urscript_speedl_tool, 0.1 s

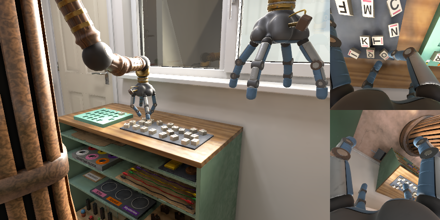R 274 99 577, 0 100 0, -69 0 73, 195, tips 0 -110 179, 109 0 179, 0 109 179, -109 0 179. L -125 361 1249, 0 100 0, -97 0 -23, 31, tips 0 25 179, 146 0 157, 0 -26 179, -146 0 158. Base. Camera 419, 0 26 96, 100 1 0

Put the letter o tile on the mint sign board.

speedl(in_tool([0.000, 0.000, 0.000, 0.00, 0.00, 0.00]), a=5) # right
rq_move(0) # right
set_thumb([0.000, 0.000, 0.000]) # right
set_index([0.000, 0.000, 0.000]) # right
set_middle([0.000, 0.000, 0.000]) # right
set_ring([0.000, 0.000, 0.000]) # right
speedl(in_tool([-0.001, -0.002, 0.013, 0.00, 0.00, 0.00]), a=5) # left
rq_move(214) # left
set_thumb([0.000, 0.000, 0.000]) # left
set_index([0.000, 0.000, 0.000]) # left
set_middle([0.000, 0.000, 0.000]) # left
set_ring([0.000, 0.000, 0.000]) # left
set_base([0.000, 0.000, 0.00])
